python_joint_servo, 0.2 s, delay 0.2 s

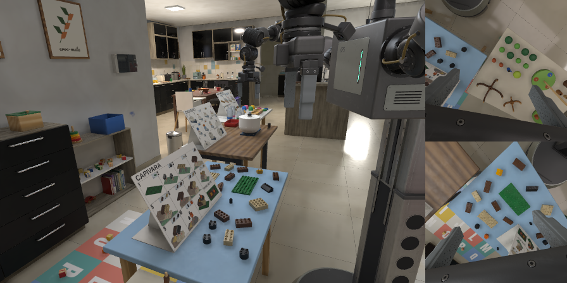R joints 133 56 -130 117 -77 19 102, 442 -419 456, 0 0 -100, -67 74 0, 110. L joints -19 136 20 121 -60 33 146, 409 420 536, 0 0 -100, 0 100 0, 110. Torso joints 889. Base. Camera 536 901 619, 7 -95 -30, -100 -7 -3
right.servo_j([2.321, 0.984, -2.273, 2.038, -1.352, 0.324, 1.777])
right.gripper.move(0.110)
left.servo_j([-0.327, 2.378, 0.350, 2.113, -1.046, 0.578, 2.554])
left.gripper.move(0.110)
torso.move(0.889)
base.move(0.000, 0.000, 0.000)

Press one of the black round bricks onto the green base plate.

right.servo_j([2.323, 0.987, -2.274, 2.039, -1.353, 0.322, 1.776])
left.servo_j([-0.327, 2.379, 0.351, 2.115, -1.046, 0.578, 2.558])
base.move(0.000, 0.000, 0.209)
